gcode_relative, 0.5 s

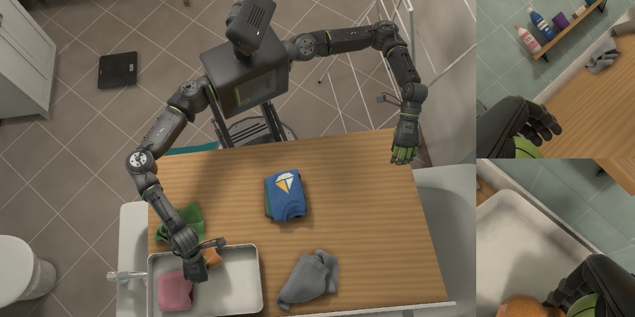R 579 -428 961, -23 8 -97, 91 -33 -24, 1, tips 12 34 124, 22 50 126, 1 50 126, -13 48 122, -28 49 109. L 520 335 984, 30 -23 -93, -74 56 -37, 46, tips 15 -16 124, 21 -77 125, 4 -77 125, -13 -77 122, -28 -79 110. Base. Camera 805 -252 2248, -38 6 -92, 41 90 -11

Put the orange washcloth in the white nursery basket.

T1 G91 G1 X31.7 Y-11.6 Z-22.5 A0.0 B0.0 C0.0 S0.0
T2 G91 G1 X0.0 Y0.0 Z0.0 A0.0 B0.0 C0.0 S45.7
